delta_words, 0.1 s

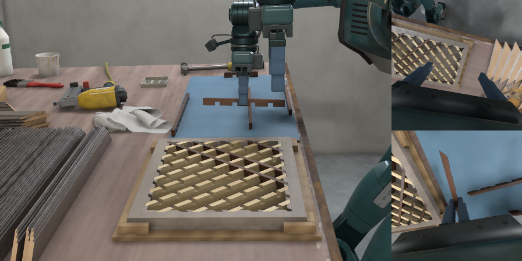R 100 421 1552, -3 99 -12, 17 12 98, 8. L 125 250 1068, 0 100 1, -8 1 -100, 110. Base. Camera 516, -1 30 95, 100 4 0

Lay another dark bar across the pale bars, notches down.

R left 1 up 1 near 63 tipnear 1 cw 13 tipleft 1 close 8 L right 0 tipaway 0
